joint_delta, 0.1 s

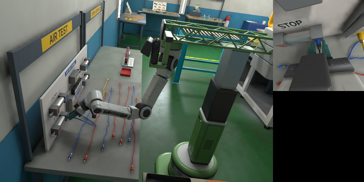R joints -57 28 28 88 -33 -72 25, 911 250 109, 70 0 -72, 1 -100 1, 24. Torso joints 521. Base. Camera 546 1331 953, -2 -87 -49, -99 -4 12

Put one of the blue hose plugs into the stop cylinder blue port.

R499501500501500497499502
